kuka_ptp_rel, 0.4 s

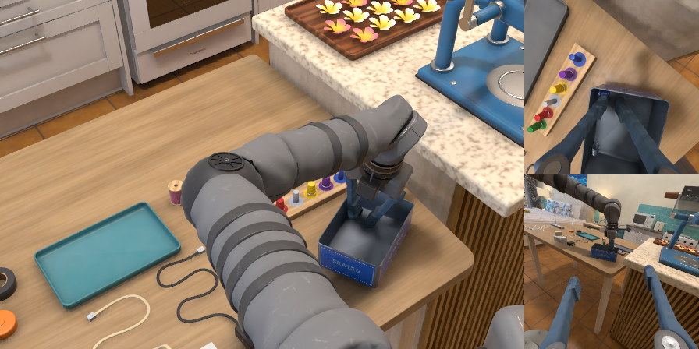R joints -25 34 21 124 -90 69 -106, 400 -249 146, 53 83 -18, 82 -45 34, 124. L joints 81 22 -99 79 -134 85 1, 637 106 27, 23 5 -97, -57 -80 -18, 15. Camera -195 350 935, 72 -6 -69, -10 -99 -2

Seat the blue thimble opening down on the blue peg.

R: PTP_REL {A1 -0.06, A2 -0.02, A3 0.04, A4 0.08, A5 -0.01, A6 -0.01, A7 0.01}
L: PTP_REL {A1 0.20, A2 -2.48, A3 0.37, A4 -4.20, A5 1.09, A6 -0.06, A7 -1.94}
